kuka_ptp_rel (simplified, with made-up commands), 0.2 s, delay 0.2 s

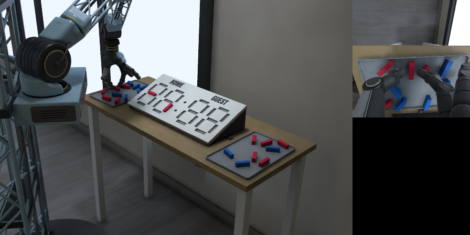R joints -45 57 39 99 128 -43 -102, 274 663 39, 3 2 -100, 83 56 4, 27, tips 0 -26 176, 30 122 160, 0 24 178, -30 124 157. Torso joints 524. Base. Camera 331 -1405 822, 11 90 -43, 99 -12 1

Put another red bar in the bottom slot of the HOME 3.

GRIP(11.3)
SET_thumb({thumb_x 0.0, thumb_y 2.4, thumb_z 0.0})
SET_middle({middle_x 0.0, middle_y -3.3, middle_z 0.0})
